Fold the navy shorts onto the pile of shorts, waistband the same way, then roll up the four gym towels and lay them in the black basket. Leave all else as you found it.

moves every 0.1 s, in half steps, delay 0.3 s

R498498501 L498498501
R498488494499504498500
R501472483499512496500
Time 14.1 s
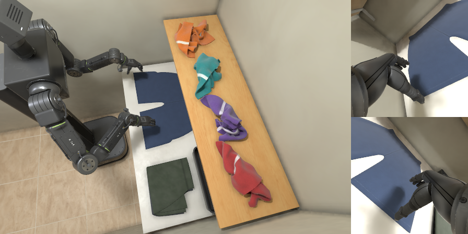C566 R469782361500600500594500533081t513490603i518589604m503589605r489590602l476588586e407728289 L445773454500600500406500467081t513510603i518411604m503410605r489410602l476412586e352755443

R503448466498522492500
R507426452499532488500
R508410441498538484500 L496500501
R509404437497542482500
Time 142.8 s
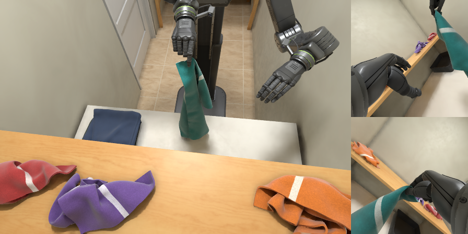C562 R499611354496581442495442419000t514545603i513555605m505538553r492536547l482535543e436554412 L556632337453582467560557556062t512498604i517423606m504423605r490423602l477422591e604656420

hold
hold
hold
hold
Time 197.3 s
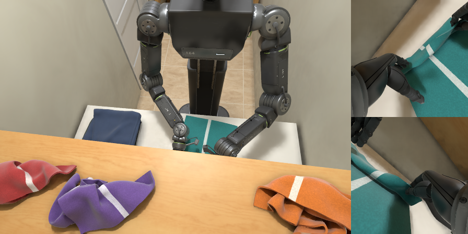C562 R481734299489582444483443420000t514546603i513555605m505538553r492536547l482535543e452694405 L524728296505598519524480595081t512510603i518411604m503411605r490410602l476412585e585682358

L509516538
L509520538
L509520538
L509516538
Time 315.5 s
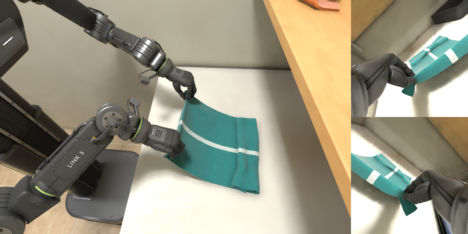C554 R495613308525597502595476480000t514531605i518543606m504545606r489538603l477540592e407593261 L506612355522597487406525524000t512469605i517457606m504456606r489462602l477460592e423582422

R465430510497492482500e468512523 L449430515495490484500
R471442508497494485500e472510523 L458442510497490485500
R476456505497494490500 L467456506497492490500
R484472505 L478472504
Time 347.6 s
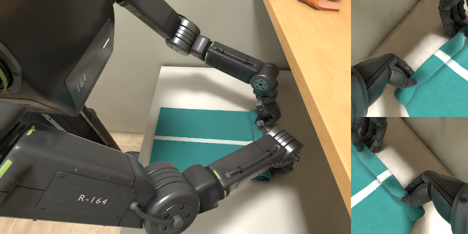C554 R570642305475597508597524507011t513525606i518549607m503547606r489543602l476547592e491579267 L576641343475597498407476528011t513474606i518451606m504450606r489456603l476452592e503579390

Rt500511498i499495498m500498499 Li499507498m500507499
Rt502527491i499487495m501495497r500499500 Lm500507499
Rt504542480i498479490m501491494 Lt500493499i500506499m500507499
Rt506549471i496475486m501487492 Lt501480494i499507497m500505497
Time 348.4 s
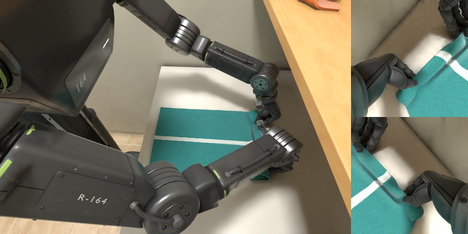C554 R570642305475597508597524507003t512527605i518542606m503543606r489539603l477540592e491579267 L576641343475597498407476528004t514476606i518459605m503458606r489462603l477460592e503579390

R489478498503504466500i496474485e456530460 L490478503491498467500
R484476499503504460500 L485476503490496463500i497524486m500514492
R482476498504504458500 L482476503490496458500
R479478498503504456500m501484491 L480480502490496458500
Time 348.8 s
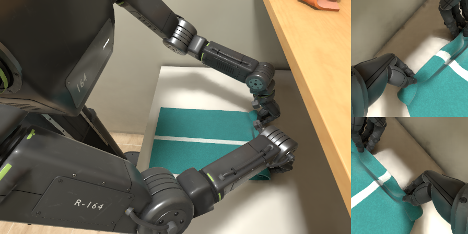C554 R570640305484598508599516506003t512528605i518543606m503544606r489539603l477540592e489581265 L576640343483598496405484527001t514471605i518458605m504458606r489462603l477460592e501580393

R477482499503504456500 L480484502488496457500
R476486500503504456500 L480486502488496457500t505456471
R476490500503504456500 L478490504488496457500m501515491
R474490502503504456500 L475492503490498458500
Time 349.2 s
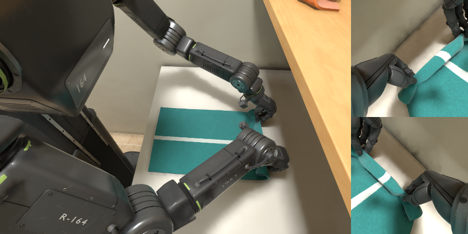C554 R568637305507599509600493504003t512528605i518543606m503545607r489539603l477540592e480586259 L574637343505599490404507526001t514471605i518458605m504457606r489462603l477460592e492584399

R473492500503504456500 L472494503488498457500
R471496501503504456500 L471496501488496457500
R471498501502504454500 L470498502488496457500
R468504501502504454500t507543473e423524541 L468502503488496457500
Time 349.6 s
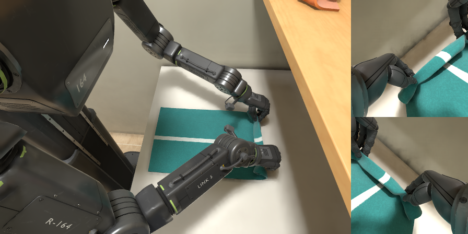C554 R565635305530595510595470501003t512529605i518543606m503545608r489539603l477540592e469591258 L572635343527595484407530523000t514471605i518458605m503457606r489462603l477460592e481589401

R468508501502504454500e428518544 L468508503490496458500
R468516501502502462500e444512538 L469516505491496464500
R471522504502500469500 L469522505493496470500t506456472
R475522503 L472522506
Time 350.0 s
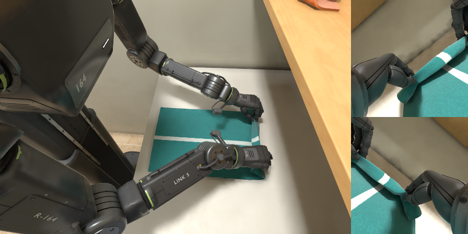C554 R562635305552585509585448498003t512530604i518544606m503546608r489539603l477540592e457596262 L568634344548585478417552518000t514470605i518458606m502457607r489462603l477460592e466594396

R481518504501500487500 L478520504498498487500
R487510502 L487512502
Li496526485
hold
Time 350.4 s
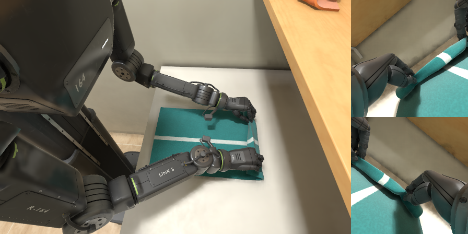C554 R558637305565576510576435498002t512531604i518544606m504547608r489539603l477540592e449598267 L564637344561576476425565515000t514470605i518457606m502457607r489462603l477460592e454598382

Lm503516491
hold
hold
R502502499 L500502500m503517490
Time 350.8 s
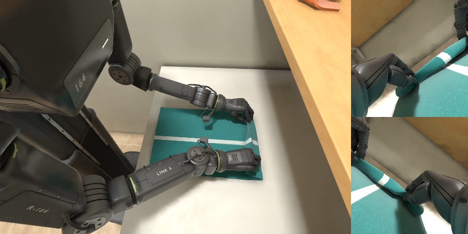C554 R557639306566574509575434497002t512531604i518544606m503547608r489540603l477540592e448598267 L563638344563574476427567514000t514470605i518457606m502456607r489461603l477460592e452598378

R504504499 L502504499
R507506500 L504506499
R509508499 L507506500
R509506499 L509506499
R510506497 L509506499
hold
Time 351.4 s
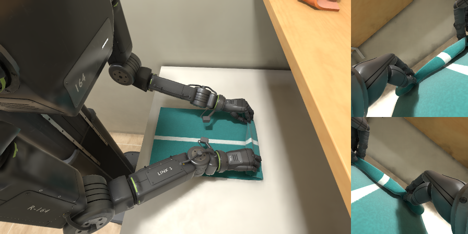C554 R558639306566574509575433498002t512531604i518544606m503547608r489540603l477540592e449597267 L564639344563574476427567514000t514470605i518457606m503456607r489461603l477460592e452598378

hold
hold
hold
R500500500500500507500t506537477i497476487m501484490r500501500l499502500e500500497 L500498500502500506500t505460476i497522488m502514492r500498500l499498500
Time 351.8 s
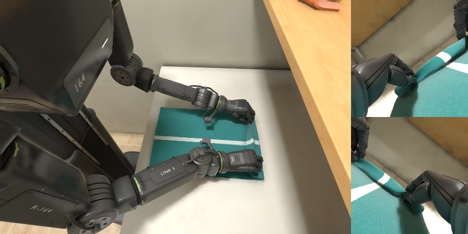C554 R559640305566574509575433497002t512531604i518545606m504547608r489540603l477540592e451597267 L565640344563574476427567514000t514470605i518457606m503456607r489461603l477460592e454598377

R499498498499498513500t503518491i499495497m500497495r500507500l497512502e496502498 L498496501502500513500t501480490i499505496m501499497r499490501l498492501
R497494500499498523500t501492499i499513499m500512498r499518500l498522501e499500488 L496492501506502523500t499506499i500485500m501484499r498476502l498477501
R496490501499498530500t501482501i500519499m501519499r500521500l500522500 L491490501507502530500t499518500i500481500m501481499r500474500l500477500e542484613
R494486502499496536500t501478501i499519498m501515498r501516499 L488490501509504536500t499521500i499480499m501485498r501483499e558474621
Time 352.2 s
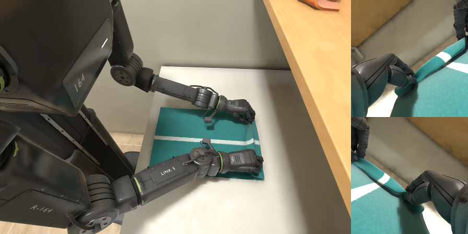C554 R559640305566575509575434497003t512531604i518545606m503547608r489540603l477540592e452597267 L565640344562575476426566514000t514470605i518457606m503456607r489461603l477460592e454598377

R491488504498494538500m500509498r502509499 L488490501510504537500t499515500i499488499m500490498r502493498e569466613
R490490503498494541500t500494500i500503500m500502499r501505499l501504499 L488492501511504539500t500505500i500496499m500496499l501496499e574462592
R491490501498494541500l501503499 L493490500511504539500e576460574
R496486501498496541500t500502500 L496488501511504539500t500499500
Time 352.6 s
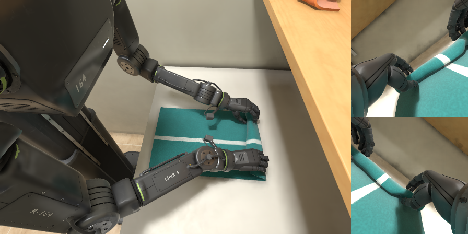C554 R559639305555583509584445498033t513518604i518563606m503564606r489561603l476563593e453597264 L564639344551583479418555517032t513482605i518438606m503438606r489435603l476436593e459596392

R500480500498496541500m500499500 L500482500511504539500
R510468500499496540500 L508470497508504539500
R516460498499496540500 L515460497508504539500
R523460498498496538500 L522458496509506540500
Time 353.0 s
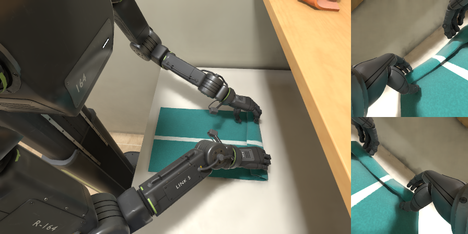C554 R557638306535593509594465501042t513512604i518566605m503566605r490565602l477567592e460594256 L563638345532593483409535521041t513487605i518434605m503434605r490434602l477433592e471591404

R526466498498496538500 L526464496511506539500
R526476498497496537500 L526474496509504536500
R524484500499496533500 L525482497508504531500
R519490499500496527500 L519490496506502525500
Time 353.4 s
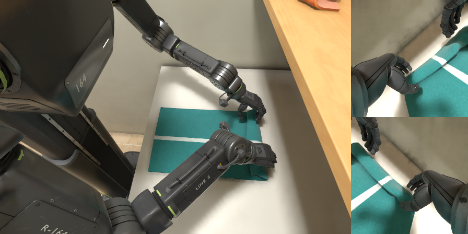C554 R559633305514599509599486503040t513513604i518566605m503565605r490566602l477567592e470590254 L564633344511599488404514524040t513487604i518434605m503434605r490434602l477432592e483585408

R514492499500498520500 L515492497506502518500
hold
hold
L499498498501500502500
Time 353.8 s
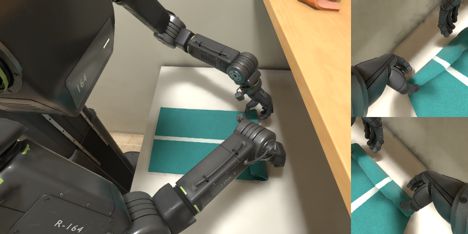C554 R562631305494599509600505505040t513513604i518566605m503565605r490566602l477567592e480586256 L568630344493599493404495527040t513487604i518434605m503434605r490434602l477432592e493581405

L499498498
R499500498
hold
R503502498500500503500t500506500i500494500m500494500r500494500l500494500 L504502499500500503500t500495500i500505500m500505500r500506500l500505500
